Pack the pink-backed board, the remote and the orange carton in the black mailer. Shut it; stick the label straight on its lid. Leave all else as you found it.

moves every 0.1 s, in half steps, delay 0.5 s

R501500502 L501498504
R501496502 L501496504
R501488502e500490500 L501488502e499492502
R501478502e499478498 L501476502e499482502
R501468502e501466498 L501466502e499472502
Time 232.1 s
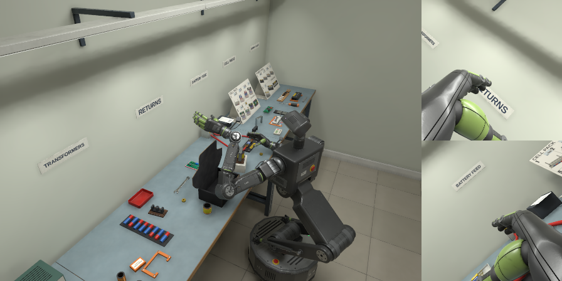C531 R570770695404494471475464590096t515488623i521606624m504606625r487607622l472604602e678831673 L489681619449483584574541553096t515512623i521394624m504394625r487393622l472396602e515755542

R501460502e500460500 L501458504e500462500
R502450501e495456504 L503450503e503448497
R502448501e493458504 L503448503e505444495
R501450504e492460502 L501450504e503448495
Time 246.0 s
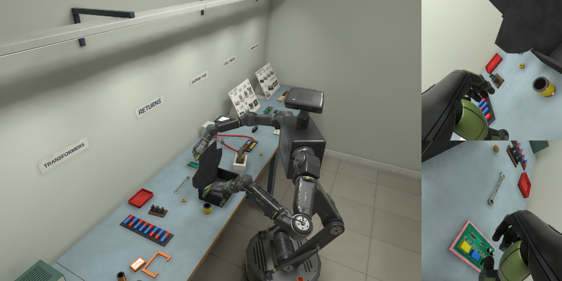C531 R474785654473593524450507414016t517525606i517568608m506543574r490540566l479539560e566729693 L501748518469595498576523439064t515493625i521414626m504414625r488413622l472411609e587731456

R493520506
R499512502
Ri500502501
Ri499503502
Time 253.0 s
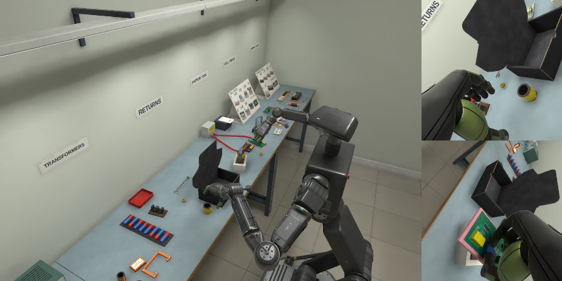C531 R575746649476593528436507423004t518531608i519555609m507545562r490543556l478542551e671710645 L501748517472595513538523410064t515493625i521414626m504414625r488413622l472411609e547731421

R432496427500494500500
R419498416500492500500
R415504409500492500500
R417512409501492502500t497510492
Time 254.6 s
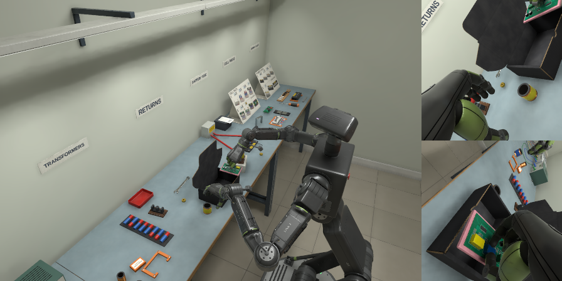C531 R526763599472593523450507414003t516532608i519556610m507545562r490543556l478542551e618727633 L501748517472595513538523410064t515493625i521414626m504414625r488413622l472411609e547731421

hold
hold
R485518512
R469542523
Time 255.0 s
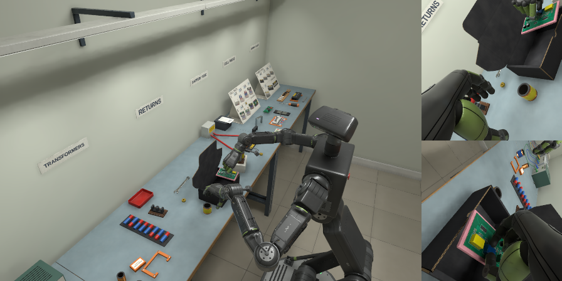C531 R523766596472593524451507413003t516532608i518556610m507545562r490543556l478542551e616727631 L501748517472595513538523410064t515493625i521414626m504414625r488413622l472411609e547731421

R469564523
R480576516
R494578508
R501568502
R504552499
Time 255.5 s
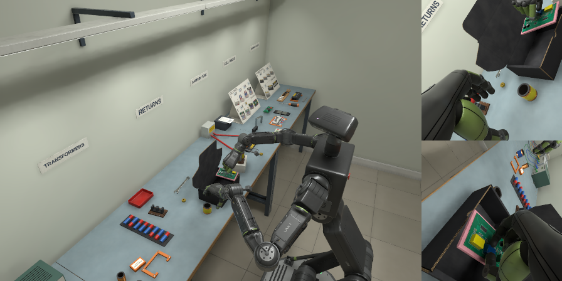C531 R520769598472593524451507413003t516532608i518556609m507545562r490543556l478542551e614729629 L501748517472595513538523410064t515493625i521414626m504414625r488413622l472411609e547731421

R504540499t500504496i503486489
R502532501t500505495i503485488
R502530501t500507494i504483486
R502516499t500509493i504482485
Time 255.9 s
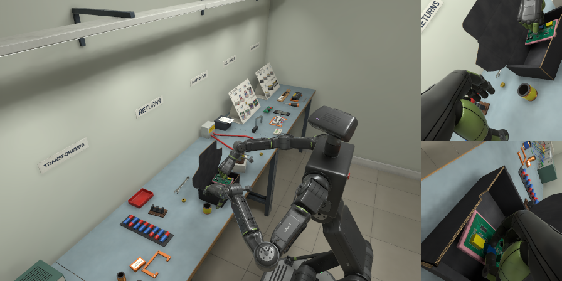C531 R516785601472593523451507413003t516532608i518556609m507545562r490543556l478542551e613736625 L501748517472595513538523410064t515493625i521414626m504414625r488413622l472411609e547731421

R504510501i503483487
Ri504483488
hold
Rt500507496i503487491
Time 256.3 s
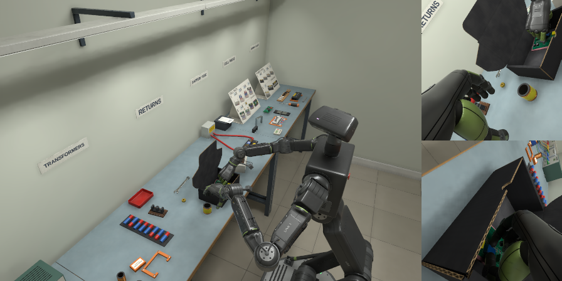C531 R516794601472593523451507413004t516531608i519555609m507545562r490543556l478542551e613739623 L501748517472595513538523410064t515493625i521414626m504414625r488413622l472411609e547731421

R504504501t500503498i501495497
R504500501t500499500i500501500
R502498499t500496500i500503500e497492503
R502494499t500494500i500505500
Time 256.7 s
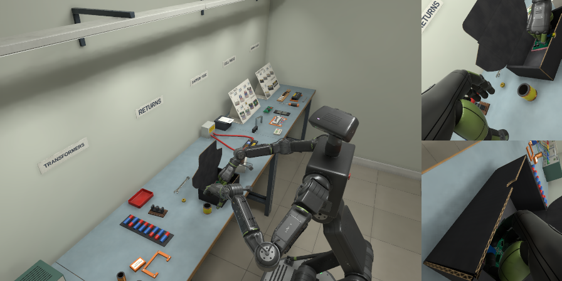C531 R516794601471593523451507413004t516531608i519556608m507545562r490543556l478542551e613739623 L501748517472595513538523410064t515493625i521414626m504414625r488413622l472411609e547731421

R504474501t500492500i499511500m500499505r500498504l500498504
R504450501t501497499i499508499m500499506r500499503l500499503
R504422501t501501499i499504500m500500507r500498506l501498506
R504402501t501503499m500500506r500500504l501499504
R513388509498506501500m500500505r500500504l500500503
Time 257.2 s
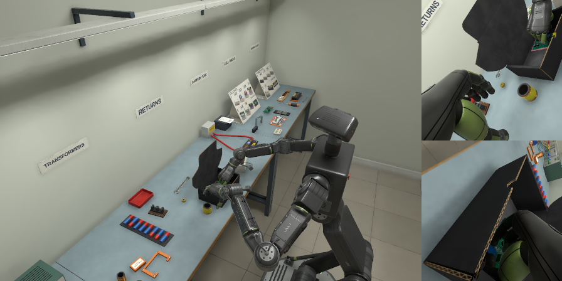C531 R516794601472593524451507413009t516528608i519559608m507545562r490543556l478542551e612738623 L501748517472595513538523410064t515493625i521414626m504414625r488413622l472411609e547731421

R527388524498512501500r500500502l500500502
R554410547499524502500m500500502r500500502
R579438568499536502500e583472554
R592454578499542502500r500500502l501500501e597474552
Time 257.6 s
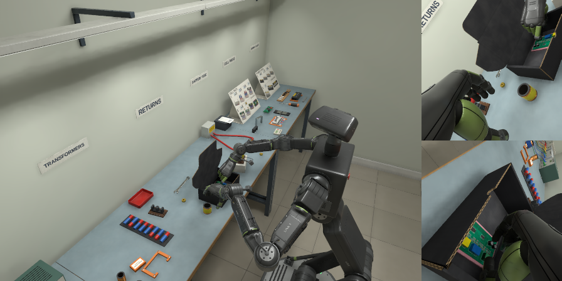C531 R517779601471593524451507413014t517526607i517567608m507544571r490541562l479539557e613732627 L501748517472595513538523410064t515493625i521414626m504414625r488413622l472411609e547731421

R593456580499542502500r500499501e599472543
R590458579499544502500r500499501
R589460581499544504500
R586472586499544504500
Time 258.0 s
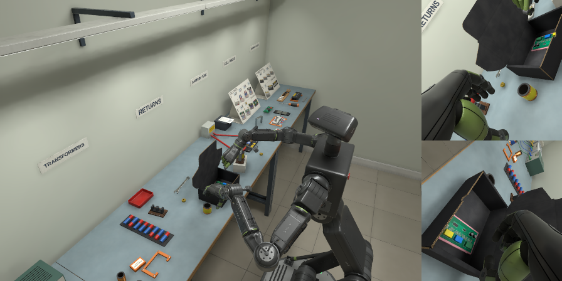C531 R527760610474593528437506423013t517527606i517567608m507544574r490541565l478539559e624725636 L501748517472595513538523410064t515493625i521414626m504414625r488413622l472411609e547731421

R582484594497546503500
R573502600497546503500
R564516605499546504500
R556532607499544504500
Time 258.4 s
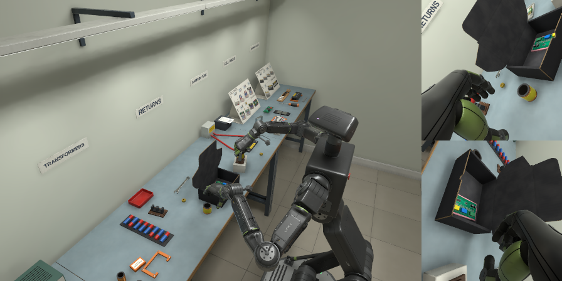C531 R547751627482592534415503447013t517527606i517567608m507544574r490540566l479539559e646719644 L501748517472595513538523410064t515493625i521414626m504414625r488413622l472411609e547731421

R550542607499544502500
R546548606499544502500
R541550605499542504500
R540548599501538504500
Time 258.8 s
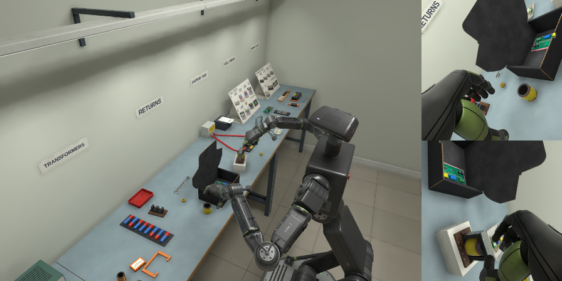C531 R563751649491592537402499479013t517527606i517567608m507544574r490540566l479539560e665715645 L501748517472595513538523410064t515493625i521414626m504414625r488413622l472411609e547731421

R536542587501534502500
R528530565501526502500
R518518543501518502500e496500501
R510508520501510502500
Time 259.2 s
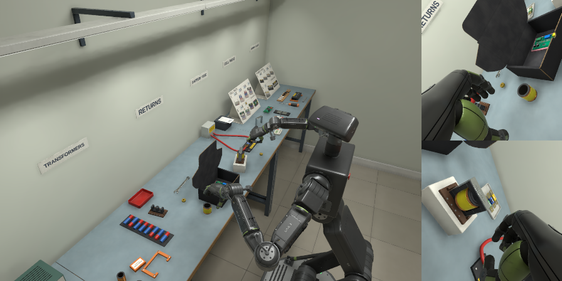C531 R572760669500593537400497507013t517527606i517567608m507544574r490540566l479539560e671715644 L501748517472595513538523410064t515493625i521414626m504414625r488413622l472411609e547731421

R504500507
hold
hold
hold
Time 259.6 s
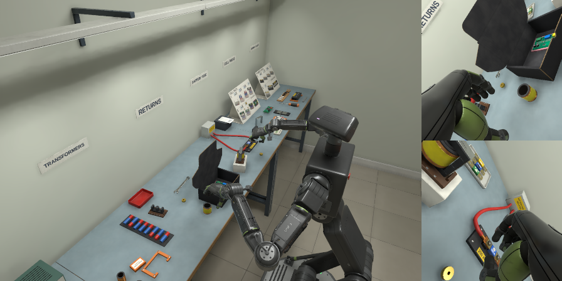C531 R579769687507593536405495531013t517527606i517567608m507544574r490540566l479539560e672716643 L501748517472595513538523410064t515493625i521414626m504414625r488413622l472411609e547731421

hold
R499496496
hold
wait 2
B500498499
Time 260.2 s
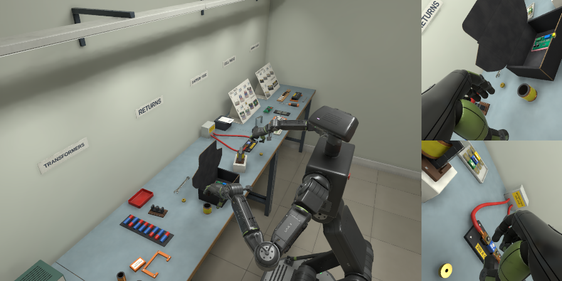C531 R580770688507593536405495532013t517527606i517567608m507544574r490540566l479539560e672716643 L501748517472595513538523410064t515493625i521414626m504414625r488413622l472411609e547731421

B502490497
B504479494
B505468491
B506459488
B508451486
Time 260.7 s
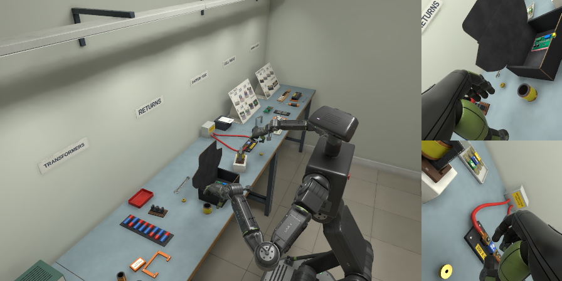C531 R580769688507593536405495532013t517527606i517567608m507544574r490540566l479539560e672716644 L501748517472595513538523410064t515493625i521414626m504414625r488413622l472411609e547731421

B509446484
B509442483
B509441482
B510441482
